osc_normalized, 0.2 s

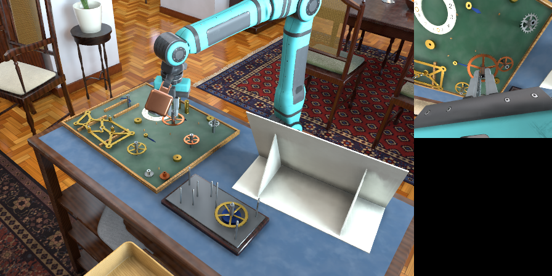R 618 -202 133, 0 0 -100, -46 89 0, 11. Base. Camera 1415 454 820, -66 -43 -61, -56 83 3

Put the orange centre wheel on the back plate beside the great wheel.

[0.150, 0.242, 0.067, 0.000, 0.000, 0.000, 1.00, 0.000, 0.000, 0.000]
